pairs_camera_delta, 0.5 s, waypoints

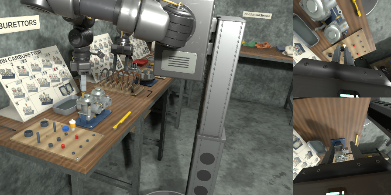R -143 -156 1292, -14 99 7, 97 15 -18, 48. L -268 -43 1023, -7 92 39, 41 38 -83, 12. Base. Camera 1428, 6 -92 -40

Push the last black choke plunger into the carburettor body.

R: position x=+0 y=+0 z=+0 | L: position x=+61 y=-61 z=+100 rotation rx=+0.1 ry=-0.1 rz=+0.0 grip=-12 | base forward=+0 left=+0 turn_left=-0.1
